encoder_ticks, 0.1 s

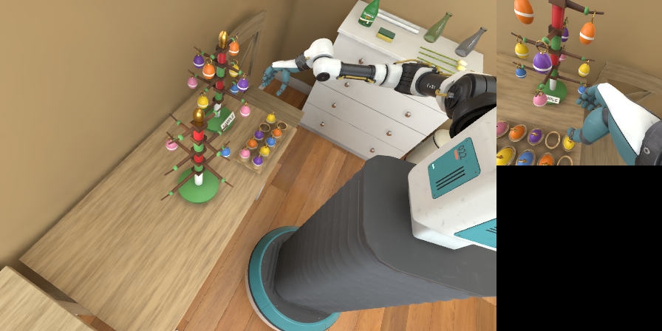R joints -11 60 106 44 -50 52, 448 -457 215, 13 29 -95, 90 -44 -2, 52, tips 15 14 124, 21 81 125, 4 81 125, -12 81 122, -28 83 109. Torso joints 448. Base. Camera 451 361 904, 0 -54 -84, -96 -25 16
1925,2730,3258,2549,1482,2638,52,15,14,124,21,81,125,4,81,125,-12,81,122,-28,83,109,448,0,0,2048

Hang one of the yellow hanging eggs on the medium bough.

1858,2708,3246,2439,1542,2797,53,15,14,124,21,81,125,4,81,125,-12,81,122,-28,83,109,448,0,0,2048
